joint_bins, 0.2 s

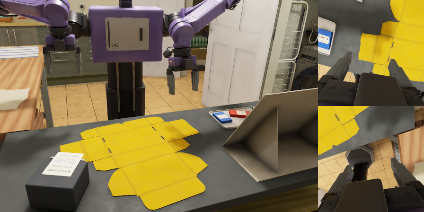R joints 151 67 43 130 -35 -104 85, 379 -258 230, 0 0 -100, 0 -100 0, 94. L joints 134 40 46 117 -57 -75 101, 480 175 168, 20 5 -98, 26 -96 0, 92. Torso joints 791. Base. Camera 1360 -107 521, -89 19 -42, 20 98 3

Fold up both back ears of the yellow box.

102 105 136 104 113 154 105 148 118 122 128 112 127 132 118 164 128 128 128 128
